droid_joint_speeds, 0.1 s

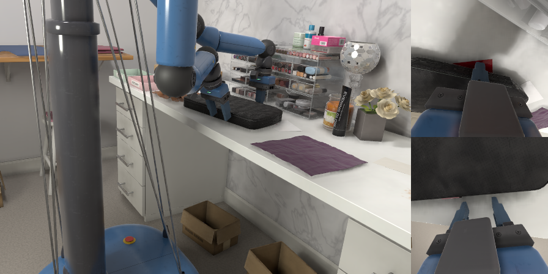R joints -45 -10 109 -12 -76 30, 382 20 783, 41 13 -90, 27 -96 -2, 55. L joints -12 38 45 0 -84 27, 628 99 776, -2 0 -100, 26 -97 0, 0. Torso joints 672. Base. Camera -348 -1015 1126, 52 79 -32, 85 -53 6

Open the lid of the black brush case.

[-0.03, 0.04, -0.04, 0.08, -0.02, 0.14, 0.26, 0.01, 0.03, -0.06, 0.00, 0.00, -0.12, 0.96, 0.000, 0.000, 0.000, 0.00]
